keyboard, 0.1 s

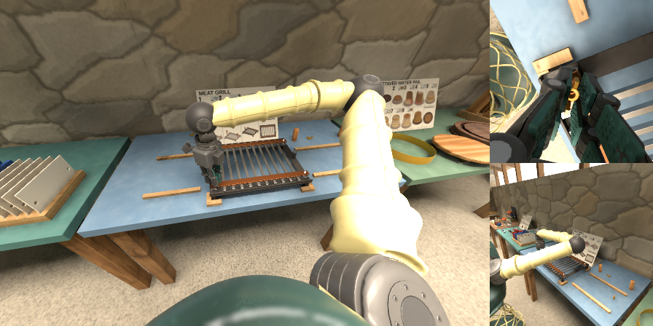R -114 424 408, 0 100 0, 47 0 88, 11. Base. Head -31 41. Camera 522, 0 65 76, 100 0 0

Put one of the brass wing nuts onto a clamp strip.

> f2 s1 x11
